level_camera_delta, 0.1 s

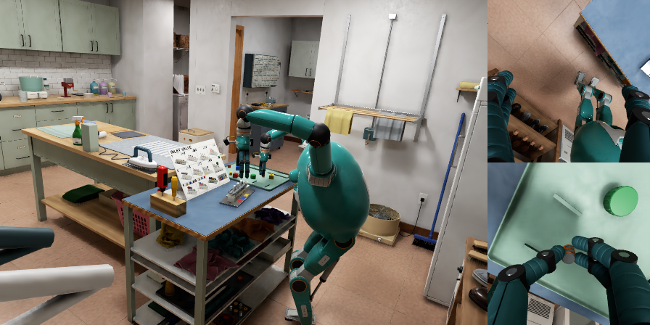R 175 707 2082, 0 100 -1, -7 1 100, 8, tips 0 -13 145, 12 12 147, -12 13 147. L 20 440 1337, 0 100 0, -19 -1 98, 126, tips 0 75 145, 12 -74 147, -12 -74 147. Base. Camera 1597, 2 29 96, 100 -7 0

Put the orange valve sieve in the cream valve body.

R468479451501464500492t500509496i500500500m500486494 L499501500500500500500
